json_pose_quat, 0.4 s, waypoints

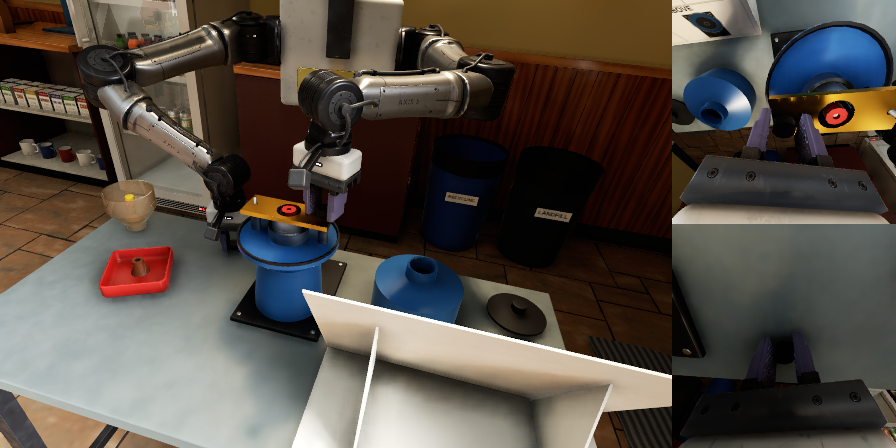R 437 -205 16, 0 0 -100, 9 -100 0, 24. L 606 5 229, 0 0 -100, -48 -87 0, 32. Camera 1156 25 552, -84 0 -54, -4 100 6
{"right": {"position": [0.437, -0.205, 0.016], "rotation": [0.000, 0.999, 0.046, -0.002], "gripper": 0.024}, "left": {"position": [0.606, 0.005, 0.229], "rotation": [0.001, -0.968, 0.250, 0.000], "gripper": 0.032}}

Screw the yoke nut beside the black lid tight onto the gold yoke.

{"right": {"gripper": 0.014}, "left": {"position": [0.606, 0.005, 0.230], "rotation": [0.001, -0.987, -0.160, 0.000]}}
